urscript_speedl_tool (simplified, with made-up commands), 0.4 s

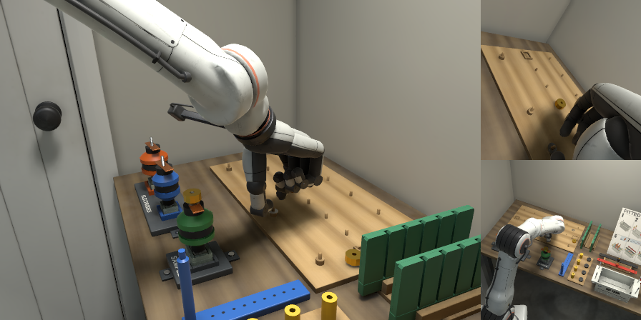R 47 346 621, 3 100 4, 59 -5 80, 14, tips 24 42 155, 25 91 157, 9 62 106, -14 57 94, -30 55 84. Camera 1228, -2 38 93, 100 5 0

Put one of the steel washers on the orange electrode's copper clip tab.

speedl(in_tool([0.007, 0.000, 0.037, 0.00, 0.00, 0.00]), a=5)
rq_move(230)
set_thumb([0.000, 0.000, 0.000])
set_index([0.000, 0.000, 0.000])
set_middle([0.000, 0.000, 0.000])
set_ring([0.000, 0.000, 0.000])
set_little([0.000, 0.000, 0.000])
